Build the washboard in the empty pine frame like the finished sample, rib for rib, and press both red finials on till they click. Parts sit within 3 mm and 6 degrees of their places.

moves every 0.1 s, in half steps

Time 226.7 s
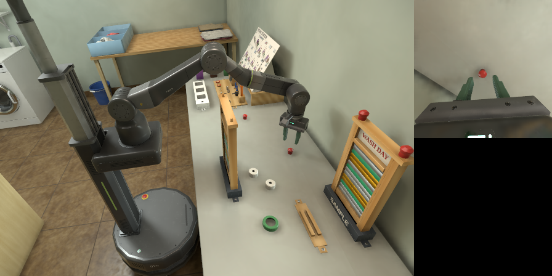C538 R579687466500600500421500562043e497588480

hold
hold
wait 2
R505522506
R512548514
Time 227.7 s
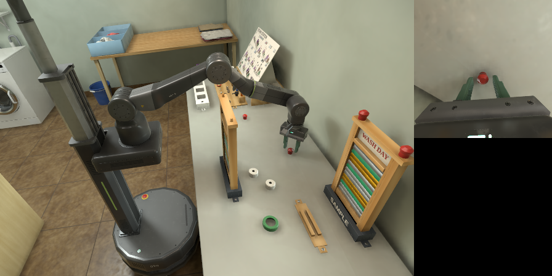C538 R581703468500600500422500562043e501599482

R497516500
hold
hold
R498498501500500500460
R498498501500500500460
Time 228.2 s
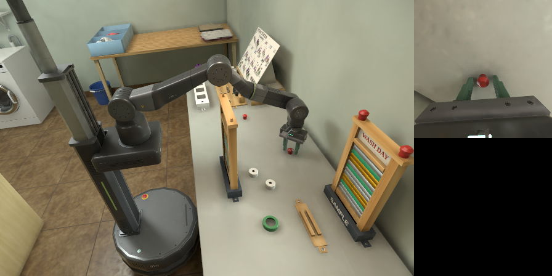C538 R581705468500600500422500562043e501601482

R498498501500500500460
R497498500500500500466
hold
hold
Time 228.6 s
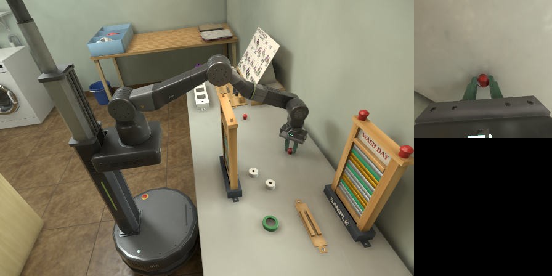C538 R581705468500600500422500562025e501601482

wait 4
R497474500
R496444498
R486412491
R474396483
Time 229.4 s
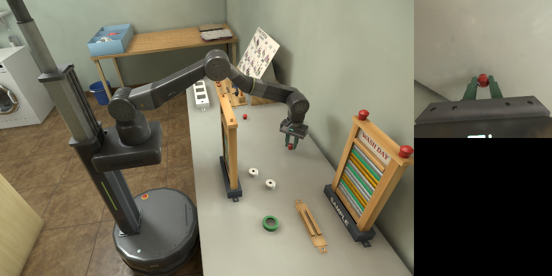C538 R580695467500600500422500562025e499593481

R465384475
R455384470
R450384464
R446386460
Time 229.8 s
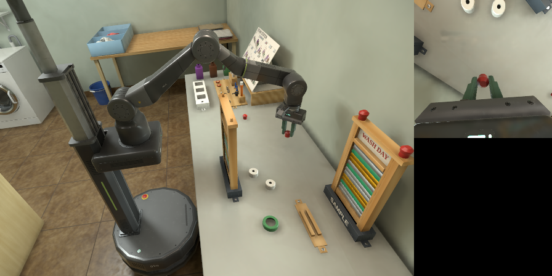C538 R572670461500600500422500562025e489572478

R443388460
R442390458
R440392457
R439394455
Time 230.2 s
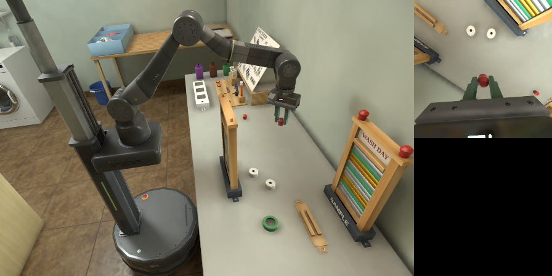C538 R560647452500600500422500562025e476555473

R436394455
R436396455
R435398453
R431400452
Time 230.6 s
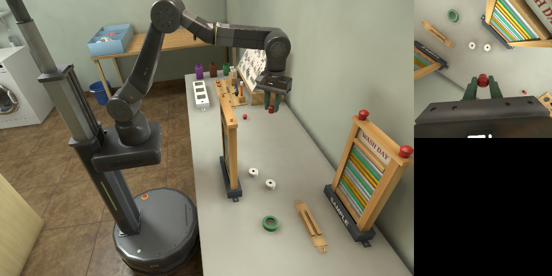C538 R547625441500600500422500562025e461542470

R427404447
R423410446
R419422441
R412434436
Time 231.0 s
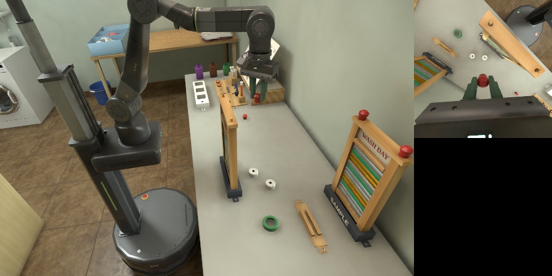C538 R531606430500600500422500562025e447534466

R407460430
R409486433
R431516452
R456534472
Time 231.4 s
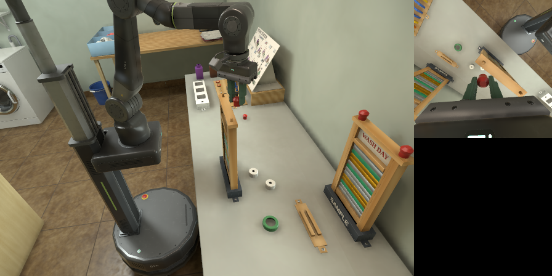C538 R513603416500600501422500562025e435529464

R482534489
R495524497
hold
hold
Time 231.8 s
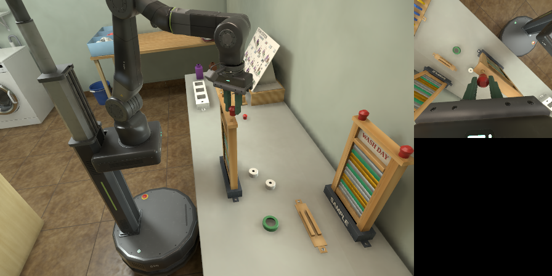C538 R511608414500600500422499562025e435529463

hold
hold
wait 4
R493502498
R490504495
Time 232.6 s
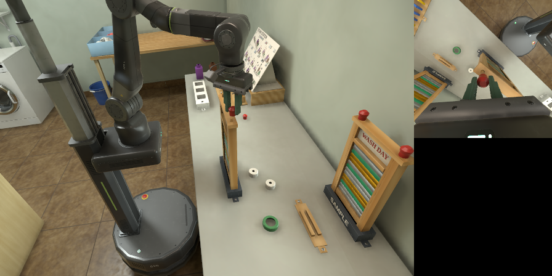C538 R510609414500600500422500562025e435529463

R491504492
R492504494
R495504497
R496504501
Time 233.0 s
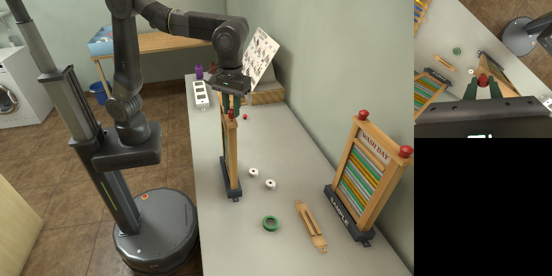C538 R509610412500600500422500562025e434529462

R497506503
R497506503
R498506501
R498508501
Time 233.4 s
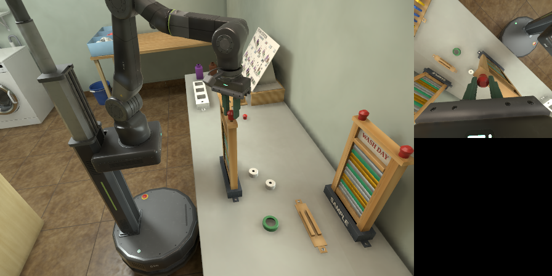C538 R509611412500600500422500562025e435529462

hold
hold
hold
R497504503
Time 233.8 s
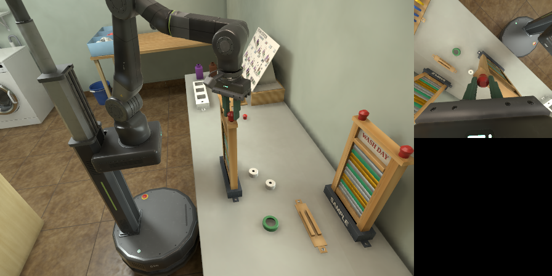C538 R509612412500600500422500562025e435529462

R497508503
R498512504
R498512504
R498518504
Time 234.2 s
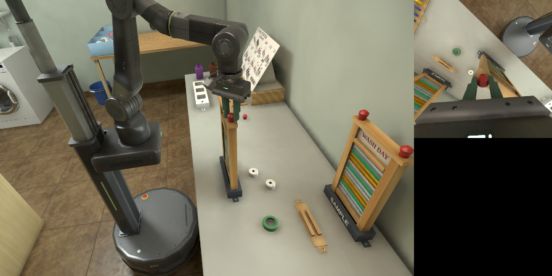C538 R509613412500600500422500562025e435529462

R498524504
R498528504
R498532504
hold
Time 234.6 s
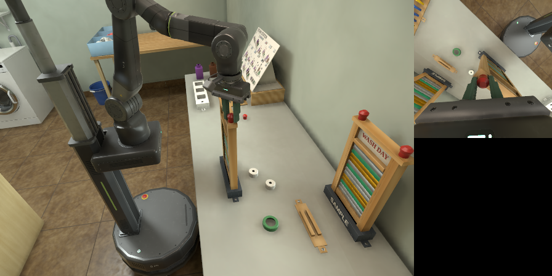C538 R509615412501600499422501562026e435529462

R498524504
R498512504
R498502504
R498496504
R498492504
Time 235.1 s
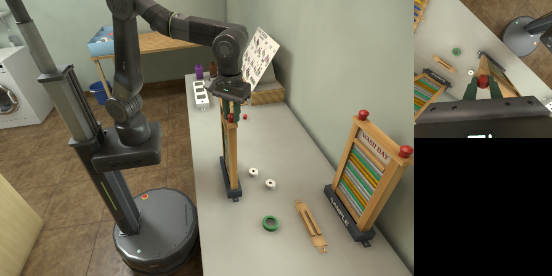C538 R509615412500600500422500562025e435529462

hold
R497492503
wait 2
R496492501500500500509
R496490501
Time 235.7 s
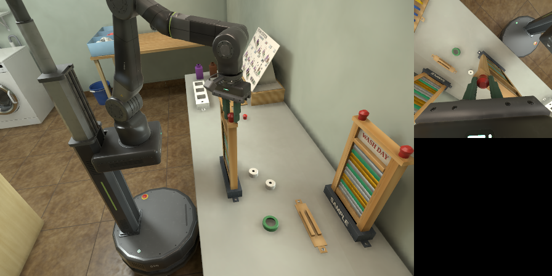C538 R509614413500600500422500562025e435529462

R496486501
R498484501
R498484501
R498488501500500500509
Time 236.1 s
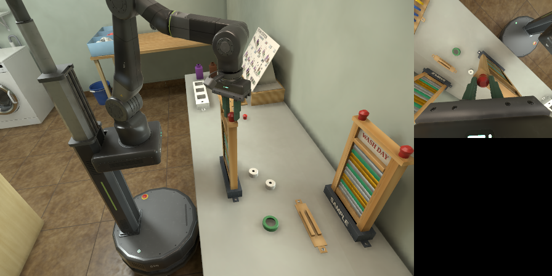C538 R510612412500600500422500562026e435529462

R496490501
hold
hold
hold
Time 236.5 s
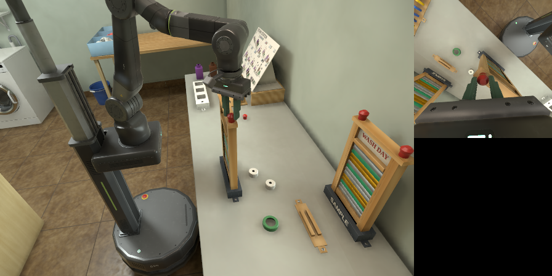C538 R509612412500600500422500562026e435529462

R497498503500500500515
hold
hold
hold
R498486501
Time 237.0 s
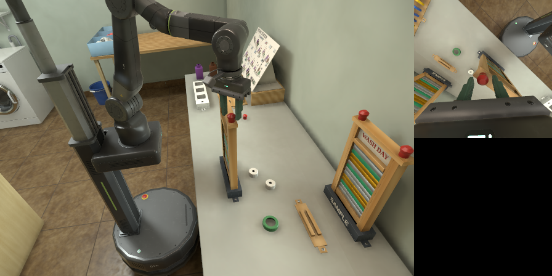C538 R509611412500600500422500562041e435529462

R497460503
R503442521
R509440556
R518462590
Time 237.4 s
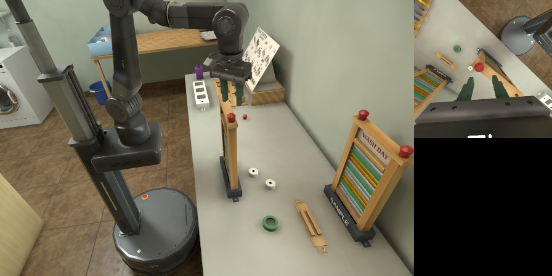C538 R511600420500600500422500562041e432528465

R524498615
R526528624500500500503
R525544622
R524550621
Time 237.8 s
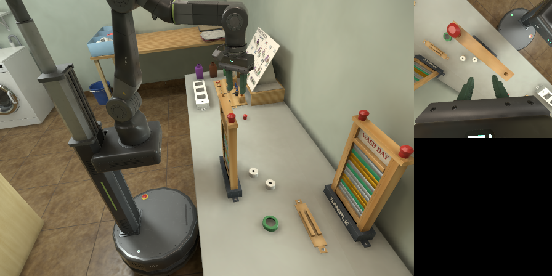C538 R517607445500600499422500562041e431526473

R524554618
R525558616
R524560615
R523562613502496499500
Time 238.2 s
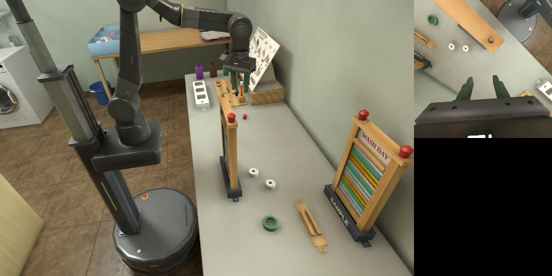C538 R522619470500600499422500562044e435528480

R521564612502490499500
R520568610502486499500
R520572608503482500500
R520574605502480499500
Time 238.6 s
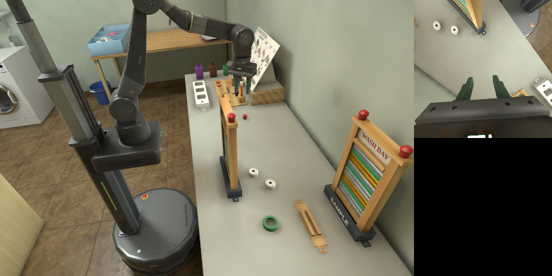C538 R527635493500600500415500553044e444532489

R519578603502478499500
R516580600502478499500
R517584597500476500500
R515588593500476500500
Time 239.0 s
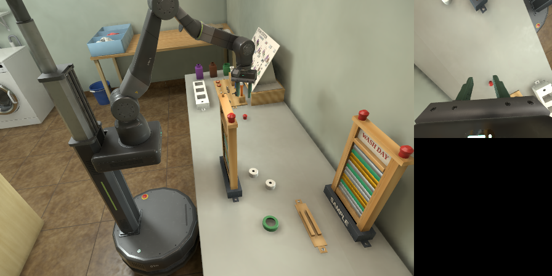C538 R531652515499600499407500538044e454540501

R514592592502478499500
R513594587502478499500
R512594586502478499500
R510592581502482499500
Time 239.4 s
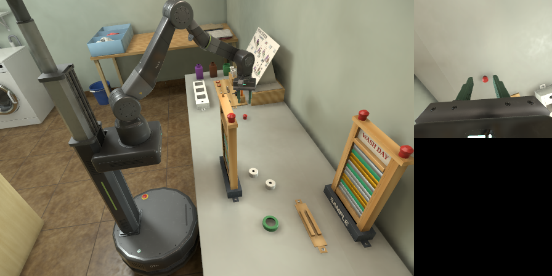C538 R534673534500600500403500522044e465552514

R511584576502484499500
R509568559502488499500
R505550539500492500500
R503530519
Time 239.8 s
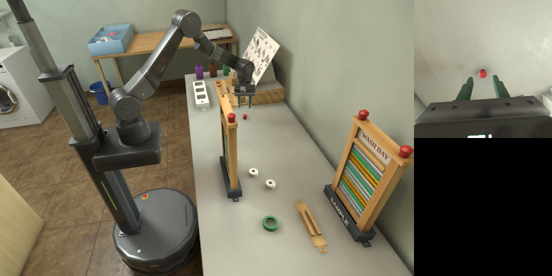C538 R536687546500600499401500515044e471564524

R501512507502498499500
hold
R497496497
hold
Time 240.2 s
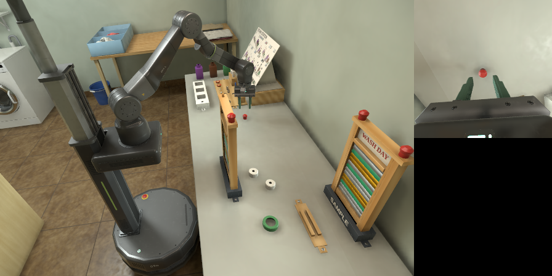C538 R536688546500600500401500514044e471566525

hold
hold
R499498496
R499498493
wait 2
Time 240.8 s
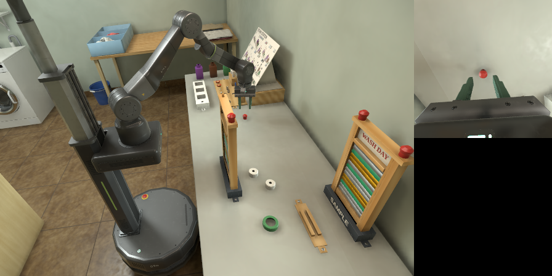C538 R536688545500600500401500514044e471565524

hold
R501522507
R502548514
R502566511
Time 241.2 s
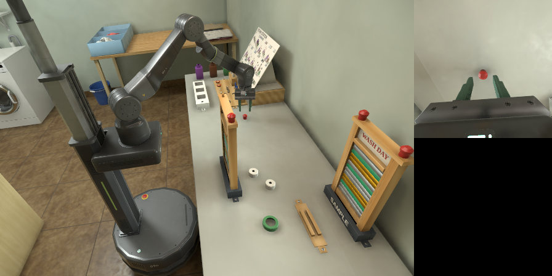C538 R537694547500600500401500514044e473569526

R501566504
R499552498
R499534498
R499516498
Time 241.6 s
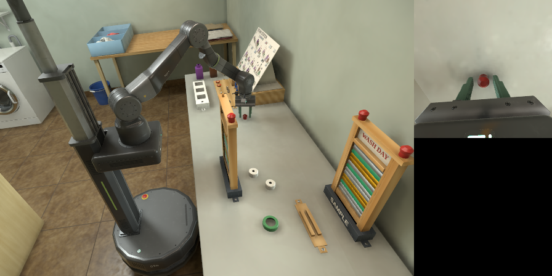C538 R537705548500600500401500514044e477577529

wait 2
R499496498500500500460
R499498498500500500460
R499498498500500500460
hold
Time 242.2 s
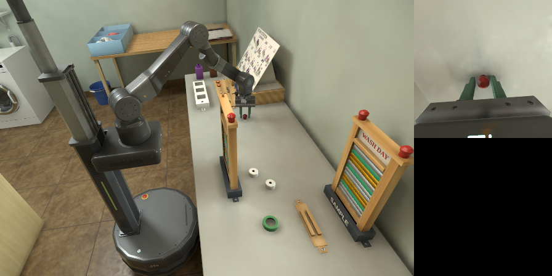C538 R537705548500600500401500514026e477577529

R499498498500500500474
hold
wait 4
R499470496
R496440493
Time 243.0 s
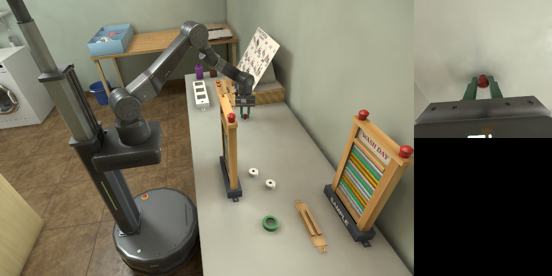C538 R537703548500600500401500514025e477576529

R491410478
R485396462
R482384446
R477384438
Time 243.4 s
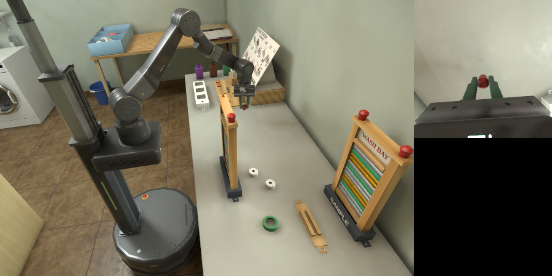C538 R535682541500600500401500514025e469560521

R476386430
R475390426
R474392422
R474392422
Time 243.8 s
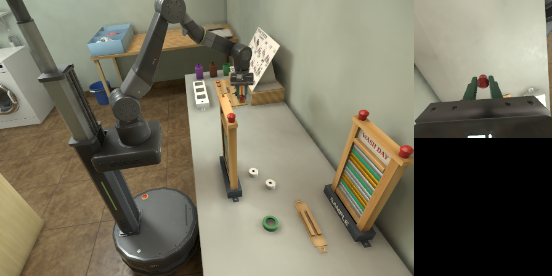C538 R530658526500600500401500514025e457544508

R472394420
R472394420
R472394420
R472394420
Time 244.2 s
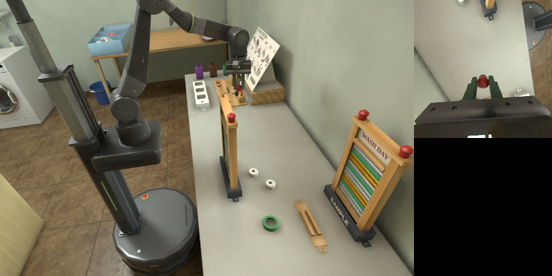C538 R524636509500600500401500514025e443533496

R471398419
R471400416
R467402411
R466408407
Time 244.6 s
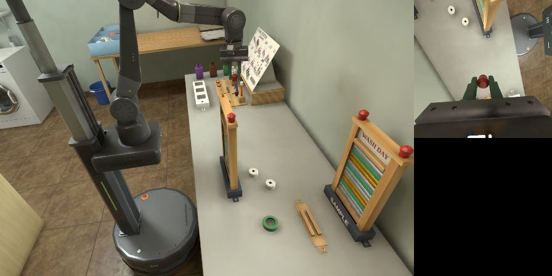C538 R518615491500600500401500514025e430526486

R462418400
R460434394
R455460388
R454488391
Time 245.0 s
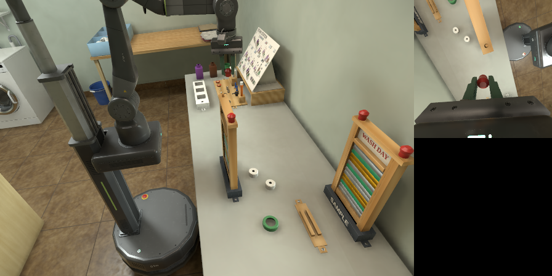C538 R509601469500600500401500514025e419523480

R466520416
R479540449
R491540478
R498526494
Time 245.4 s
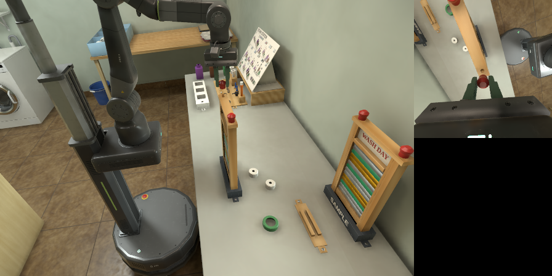C538 R504607456500600500401500514025e418523477

R498512501
R498504501
hold
hold
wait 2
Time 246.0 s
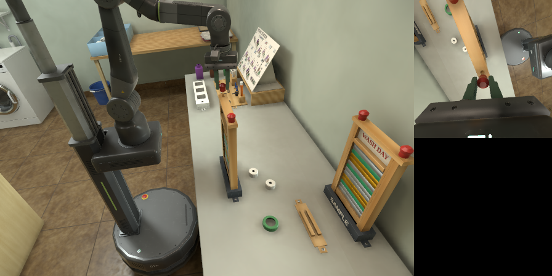C538 R504608456500600500401500514025e418523477

R498500504
hold
hold
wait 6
R498500494
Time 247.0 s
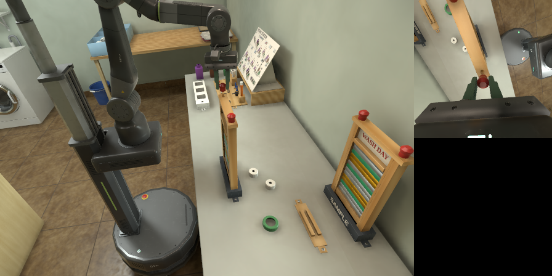C538 R504608456500600500401500514025e418523477

R498502489
R498504486
R499504490
R499504496
